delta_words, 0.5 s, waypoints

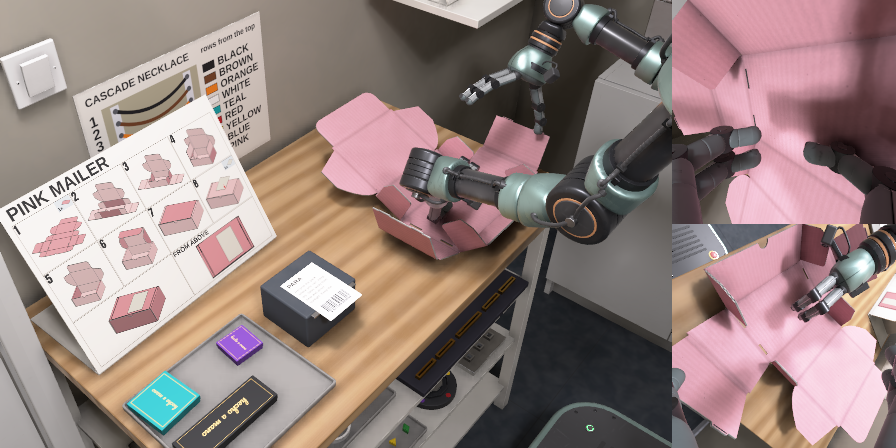R 318 774 1214, -45 83 -32, -83 -53 -20, 126, tips 0 -98 130, 12 96 133, -12 97 132. L 230 894 1121, 38 70 61, -55 70 -46, 36, tips 0 25 127, 12 -27 131, -12 -28 131. Base. Camera 927, -1 65 76, 100 1 0

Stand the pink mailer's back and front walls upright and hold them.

R left 27 down 3 away 7 tipnear 14 cw 12 tipright 8t500506505i500493504m500493503 L right 6 down 15 near 4 cw 1 tipright 2 open 15t500515505i500500500m500500500 B500501500
